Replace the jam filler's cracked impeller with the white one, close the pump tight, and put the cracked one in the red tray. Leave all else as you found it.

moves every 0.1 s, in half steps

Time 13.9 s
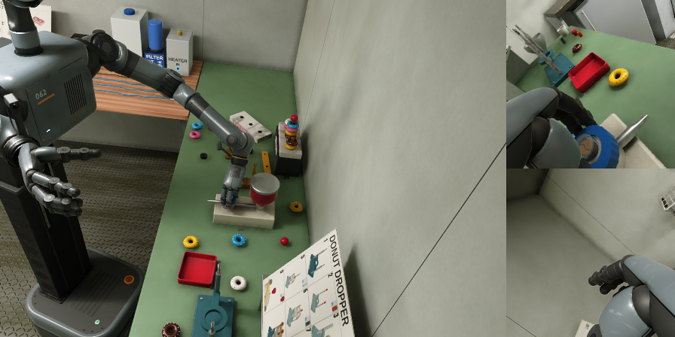C541 R437629381600504500501499400096t517487622i529606623m506607625r482607621e317670380 L507770511499600500513500599051t516487624i527420625m506419624r487459557e443691576

L499502503500412500500e442518556
L498502501499406498500t503470494i499516498m500515497r500498499e421548535
L500502500499406498500t504468492i499517497m500516496e414564510
L500500500500406500500t504467492i499518497
L500500500500402500500t504466492m500517496e416578458
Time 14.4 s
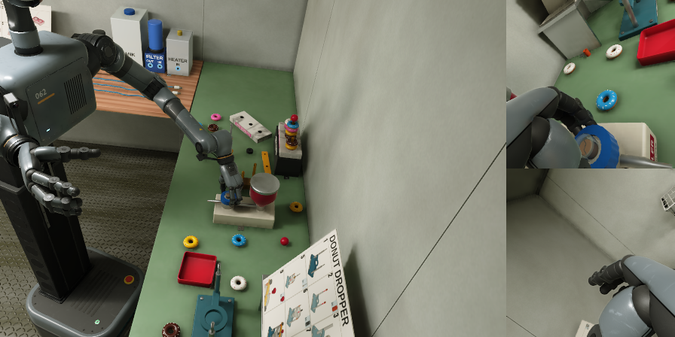C541 R437629381600504500500499400096t517487622i529606623m506607625r482607621e317670380 L507770511499600500435499576051t516486624i527420625m506419625r486457556e424703583

L500500500499398498500t503477496i499512499m500512498
L500498500499392498500t501494500i500503500m500503500
L503498501502388499500t500499500i500501500m500501500
L503500501502388499500t500499500i500501500m500501500
L500500500503390501500t500493500r501503510e510514405
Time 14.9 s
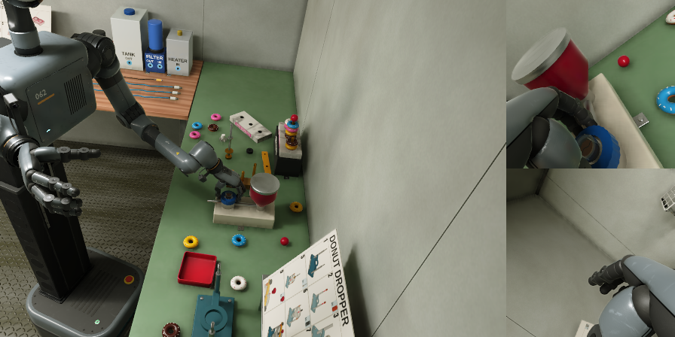C541 R437629381600504500500499400096t517487622i529606623m506607625r482607621e317670380 L507770510500600499401500485054t516489624i527419625m506418625r486457556e408720557

L497500499501390502500t501484499i500504500m500505499r500503509e547494431
L500500500501388502500t502474495i499511498m500512497r500501505e574478445
L500500500503388501500t504464490i499518497m500518495r500499498e584468445
L503500503503390501500t504465491r500500497e577464425
L503498503501390502500t504468492i499515498m500516496r500500497
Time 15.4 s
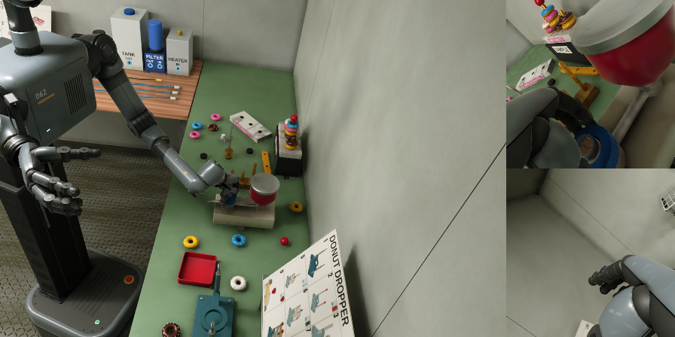C541 R437629381600504500500499400096t517487622i529606623m506607625r482607621e317670380 L507770510501600499463499407051t515487624i527420624m506419624r487459562e425714540

L501498502501398502500t503479497i499509499m500509498r500500499
L498498501501426504500t502495500i500501500m500502500r500500501
L498498501501454504500t501500500i500499500m500499500r500500502
L498498501501478502500t501501500i500498500m500499500
Lt501501500i500498500m500498500
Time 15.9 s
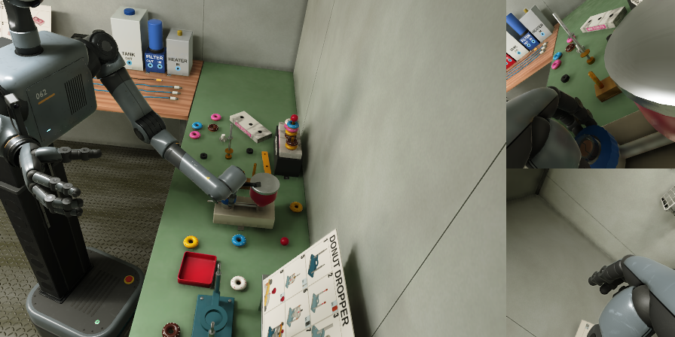C541 R437629381600504500500499400096t517487622i529606623m506607625r482607621e317670380 L507770510500600500522500402055t515489624i527418625m506417625r487459562e434706524

Lt501501500i500497500m500498500
Lt501507500i501494500m500494500r500500501
Li500496500m500496500r500500502
Lt501505500r500501503
L500500500500506500500t501501500
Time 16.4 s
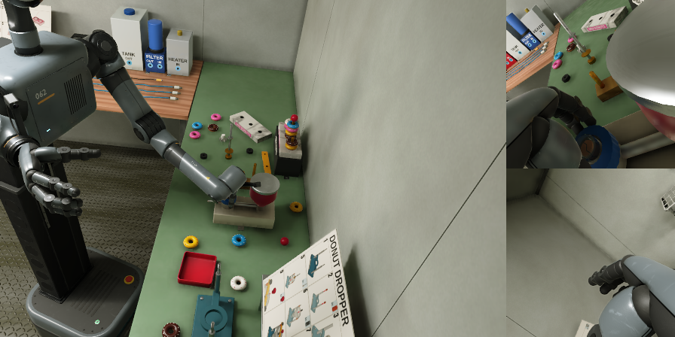C541 R437629381600504500501499400096t517487622i529606623m506607625r482607621e317670380 L507769510500600500522500402067t516495624i527412625m506412625r487459565e434706524

L499498498500520500500r500500502
L498496501500542500500t500499500r500500501
L499498503500572500500e462540570
L499500503500598500500
L498502501500608500500
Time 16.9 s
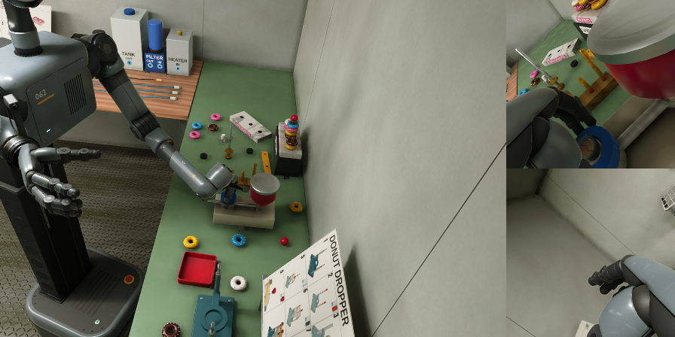C541 R437629381600504500501499400096t517487622i529606623m506607625r482607621e317670380 L507769510500600500480500402066t517495624i527412625m506412625r487460566e426713538

L498500501500610500500
L500500500499610498500e470502620
L500500500499610498500
L500500500500610500500
L500500500500610500500e506456609
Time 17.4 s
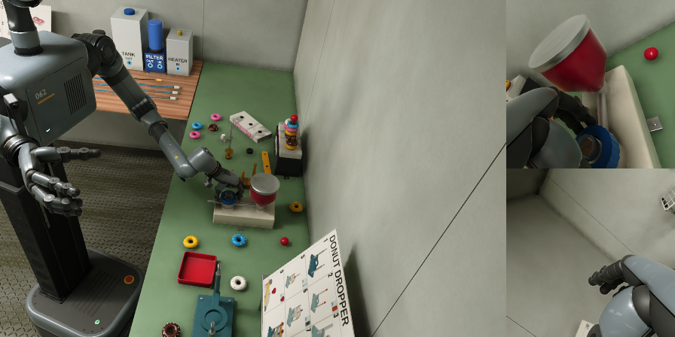C541 R437629381600504501501499400096t517487622i529606623m506607625r482607621e317670380 L507769510500600501402500478066t517495624i527412625m506412625r487460566e419713568

L503500501498610501500
L503500501498608501500
L504498500498600501500
L503498501498594501500
L505496502496582501500
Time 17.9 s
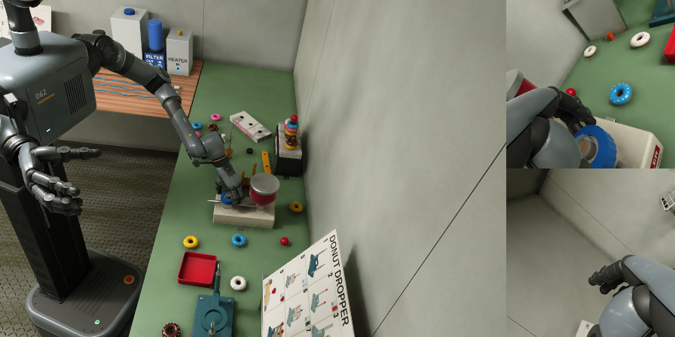C541 R437629381600504500501499400096t517487622i529606623m506607625r482607621e317670380 L506770510500600502428499570066t517495624i527412625m506412625r487460566e431693588

L506496504498570501500
L508496504500564500500
L507494502500568500500t500495500i499506500m500505500
L506492500498570501500t500490500
L506494498499572503500t500496500m500505500
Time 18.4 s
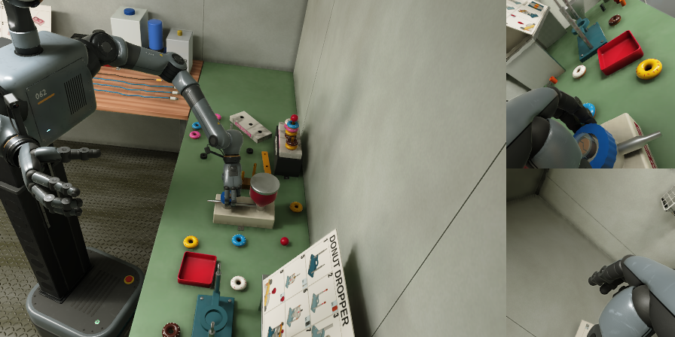C541 R437629381600504500500499400096t517487622i529606623m506607625r482607621e317670380 L507770511501600501486499599058t517490624i527416625m506415625r487460566e445680584

L503494497499566503500t500497500i500500501m500499500
L501494497498552501500t500501500i500501500m500501500
Lt500485498i499508499m500507498r500500499
L502496499500490500500t501469494i499516498m500515497r500500497
L502498499500460500500t503459489i498520497m500519496
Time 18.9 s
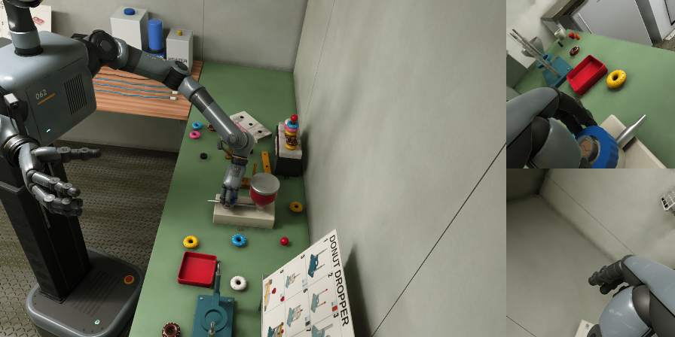C541 R437629381600504500501499400096t517487622i529606623m506607625r482607621e317670380 L507769511500600500518500598052t517487624i527419625m506418624r487460565e449682577

L502498499502440499500t503462490i499519497m500517496r500500497e482484543
L504498500502430499500t503463490i498519497m500518496r500500497
L504500500500428500500t503468493i499517498m500516497r500500497e476490539
L503498501499430498500t502474495i499514498m500513498r500500497e461516534
L502498499499432498500t502481497i499510499m500510499r500500497
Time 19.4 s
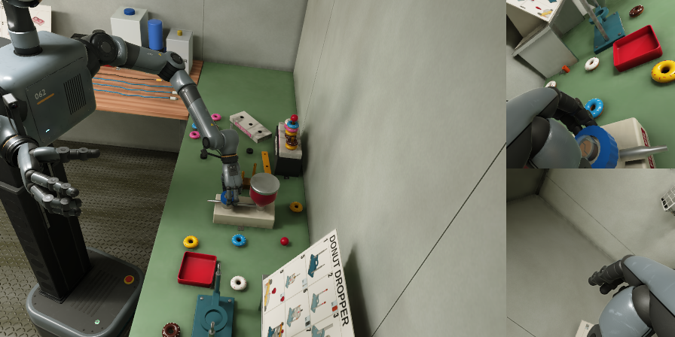C541 R437629381600504500500499400096t517487622i529606623m506607625r482607621e316670380 L507769510500600501458499591051t517487624i527419625m506418624r487460560e442681588

L504498499498430501500t501487498i499507499m500507499
L503498497500420500500t501490499i500505500m500505499r500499498
L502498499499410498500t501490499
L503496501499400498500t501486498i499506499m500506499r500499499
L503498501502392499500t502479497i499510499m500509498r500498499
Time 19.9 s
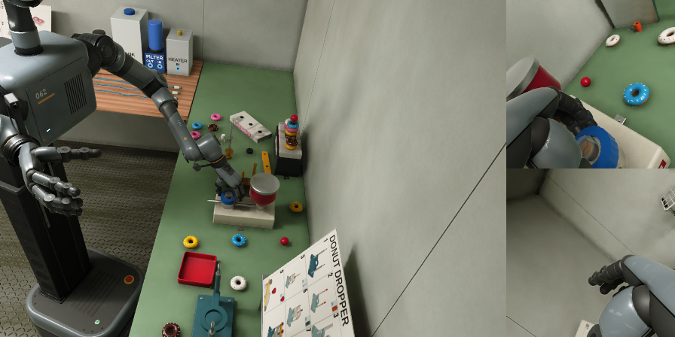C541 R437629381600504500500499400096t517487622i529606623m506607625r482607621e317670380 L507769510499600499406500534052t517488624i527419625m506418624r487459557e425702583

L503496501502390499500t502473495i499514498m500513497
L501496502502390499500e489554400
L501496502502390499500
L501496502500388500500t501475496i499513499m500512498
L501496502500390500500t501476496i499512499m500511498e527504383
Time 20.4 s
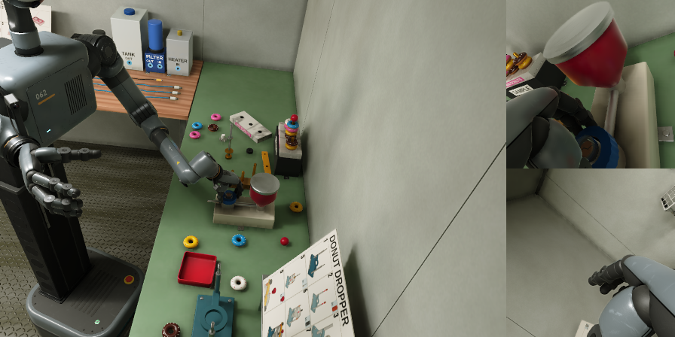C541 R437629381600504500500499400096t517487622i529606623m506607625r482607621e317670380 L507769510500600499423500436051t518488624i527420625m506419624r486457557e421716555

L498496501501390502500t501478497i499510499m500509499e541484393
L498496501501390502500t501480497i499509499
L498496501500394500500t501484498i499508499m500507499
L496496500500416500500t501493500i500503500m500503500
L495496498501446502500t500501500i500499500m500500499
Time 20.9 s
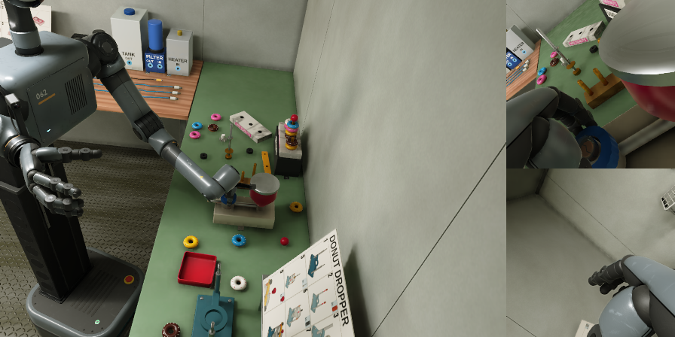C541 R438629381600504500500499400096t517487622i529606623m506607625r482607621e317670380 L508769510500600500503500400052t518488624i527419625m506419625r486457557e432708528

L496496500498484501500m500499500
L496496500498522501500t499502500i500499500m500499500
L498498501499560498500t499502500i500499500m500498500e472534557
L501500502499592498500t499505500i500497500m500496500
L499502503500608500500t500506500i501495500m500493500r500502504
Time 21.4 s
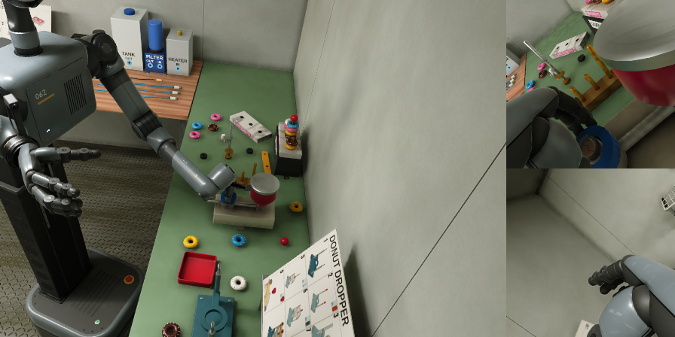C541 R437629381600504501501499400096t517487622i529606623m506607625r482607621e317670380 L507768510500600500489500401058t518491624i527416625m506416625r486457557e428712537

L499502503500612500500t500504500m500496500r500503506e462520616
L500502500500612500500i500498500m500499500r500502507
L500502500500610500500t499500500r500501506
L498500501499610498500r500500504e488474617
L498500501499612498500
